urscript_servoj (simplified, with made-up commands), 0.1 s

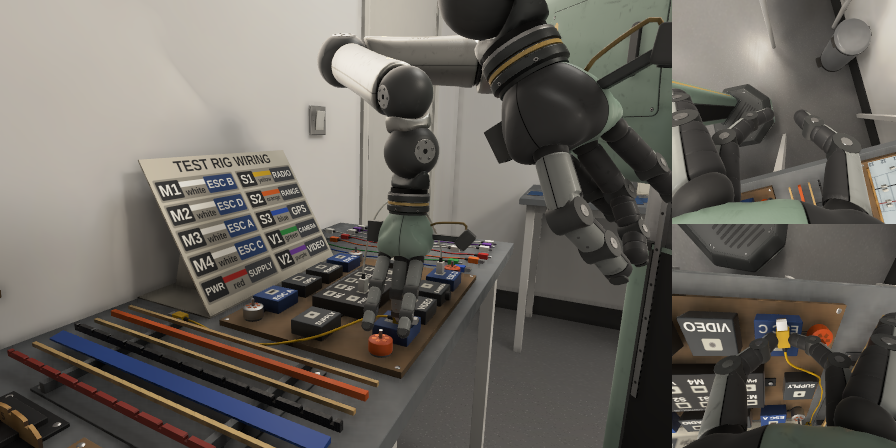R joints 93 21 -108 124 -71 -11 133, 376 -44 54, 5 7 -100, 52 85 8, 10, tips 0 -16 146, 23 101 130, 0 13 144, -23 103 129. L joints 139 24 -134 134 -73 40 25, 318 264 229, -32 40 -86, 86 50 -8, 23, tips 0 21 145, 23 -101 131, 0 -19 146, -23 -101 131. Torso joints 722. Base. Camera 581 530 317, -18 -96 -21, -98 18 0
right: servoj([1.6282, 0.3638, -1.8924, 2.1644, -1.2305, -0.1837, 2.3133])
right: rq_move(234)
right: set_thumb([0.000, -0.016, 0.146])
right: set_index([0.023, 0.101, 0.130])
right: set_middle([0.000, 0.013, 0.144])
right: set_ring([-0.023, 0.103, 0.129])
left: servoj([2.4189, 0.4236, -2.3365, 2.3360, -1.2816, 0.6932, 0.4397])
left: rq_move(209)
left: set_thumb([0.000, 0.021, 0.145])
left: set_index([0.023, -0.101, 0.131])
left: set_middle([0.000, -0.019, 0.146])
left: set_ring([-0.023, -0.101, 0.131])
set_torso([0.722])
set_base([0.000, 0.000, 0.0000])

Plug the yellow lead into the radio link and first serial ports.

right: servoj([1.6252, 0.3738, -1.8927, 2.1694, -1.2234, -0.1899, 2.3068])
right: rq_move(233)
right: set_thumb([0.000, -0.017, 0.146])
right: set_index([0.023, 0.102, 0.130])
right: set_middle([0.000, 0.014, 0.144])
left: servoj([2.4197, 0.4234, -2.3359, 2.3360, -1.2818, 0.6942, 0.4398])
left: rq_move(208)
left: set_index([0.023, -0.103, 0.128])
left: set_middle([0.000, -0.020, 0.146])
left: set_ring([-0.023, -0.103, 0.128])
set_base([0.000, 0.000, 0.0003])
